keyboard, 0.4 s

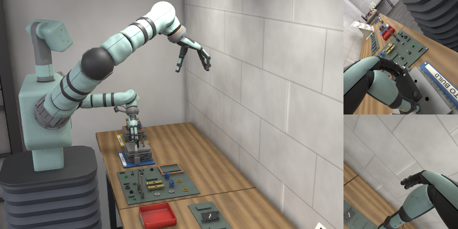R 61 292 1413, 0 100 0, 97 0 24, 81, tips 13 -10 103, 18 89 104, 3 90 105. L -217 758 2012, -3 100 -1, -29 0 96, 64, tips 13 0 105, 20 -77 105, 5 -78 105. Base. Camera 1756, -1 30 95, 100 3 0

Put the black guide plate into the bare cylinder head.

L> a1 f8 i1 l2 x14
